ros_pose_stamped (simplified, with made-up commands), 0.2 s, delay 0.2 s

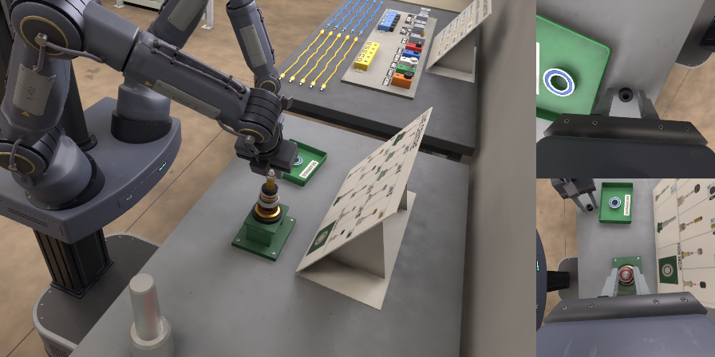R 498 3 196, -1 50 -87, 100 0 0, 25. L 360 294 15, -1 0 -100, -98 -18 1, 43. Base. Camera 715 -659 747, -25 73 -64, 92 38 8
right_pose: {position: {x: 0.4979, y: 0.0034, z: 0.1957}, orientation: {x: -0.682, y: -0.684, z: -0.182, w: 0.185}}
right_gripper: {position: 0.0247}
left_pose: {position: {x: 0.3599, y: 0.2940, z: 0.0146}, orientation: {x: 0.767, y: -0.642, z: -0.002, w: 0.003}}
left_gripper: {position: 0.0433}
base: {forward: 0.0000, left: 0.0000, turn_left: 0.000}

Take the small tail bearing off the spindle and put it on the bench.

right_pose: {position: {x: 0.4990, y: 0.0037, z: 0.2009}, orientation: {x: -0.682, y: -0.684, z: -0.184, w: 0.184}}
right_gripper: {position: 0.0001}
left_pose: {position: {x: 0.3605, y: 0.2931, z: 0.0240}, orientation: {x: 0.767, y: -0.642, z: -0.002, w: 0.003}}
base: {forward: 0.0001, left: 0.0001, turn_left: 0.000}
